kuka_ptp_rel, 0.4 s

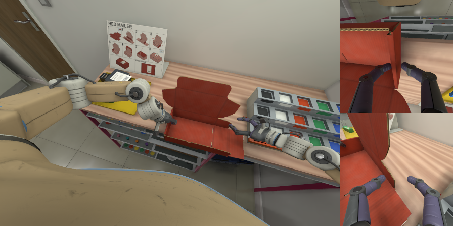R joints 29 46 -56 80 -22 11 133, 473 -205 958, 51 70 -49, 80 -61 -3, 50, tips 0 -33 146, 0 33 147. L joints 54 27 -80 101 -65 -46 59, 386 120 941, 34 -19 -92, -2 98 -21, 21, tips 0 19 145, 0 -18 146. Torso joints 675. Base. Head 17 57. Camera 82 19 1531, 51 16 -84, 29 -96 0

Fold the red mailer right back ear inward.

R: GRIP(50.0)
L: PTP_REL {A1 0.35, A2 1.56, A3 1.87, A4 2.75, A5 -1.36, A6 1.34, A7 3.03}
L: GRIP(22.4)
